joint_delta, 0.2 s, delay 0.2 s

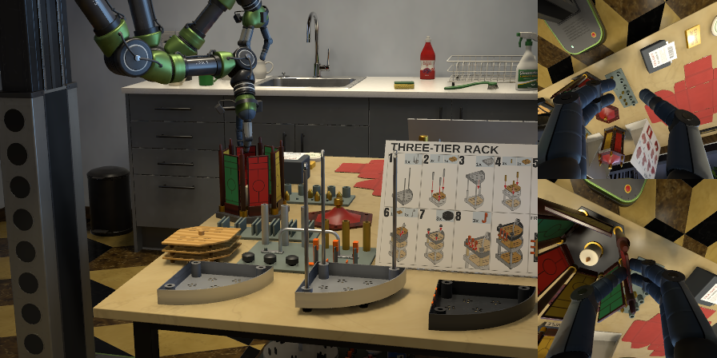R joints -50 25 65 -31 -101 -72, 443 156 180, -6 11 -99, -48 87 13, 0, tips 0 -8 145, 12 9 147, -12 10 146. L joints 22 3 136 -24 -105 -155, 404 399 414, 0 -1 -100, 49 87 0, 33, tips 0 25 145, 12 -24 146, -12 -25 146. Torso joints 835. Base. Camera 1208 -2120 639, -29 93 -22, 96 29 -2

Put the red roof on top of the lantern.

R500501497500501500516t500489500i500509500m500508500 L500500500500500500499t500500500i500500500m500500500 B500500500
